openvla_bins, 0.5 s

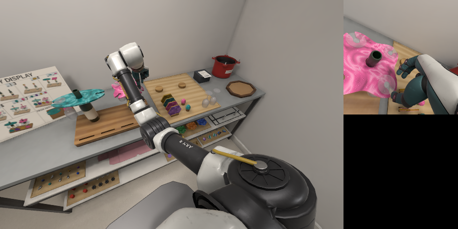R -179 -174 666, -3 67 74, -8 -74 67, 40, tips 15 19 124, 24 75 125, 6 74 126, -10 41 66, -21 39 60. Base. Head -35 45. Camera 622, 3 -67 -74

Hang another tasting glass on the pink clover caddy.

214 117 147 128 128 128 107 128 128 128 128 128 128 128 128 128 128 128 128 128 128 128 128 128 128 128 128
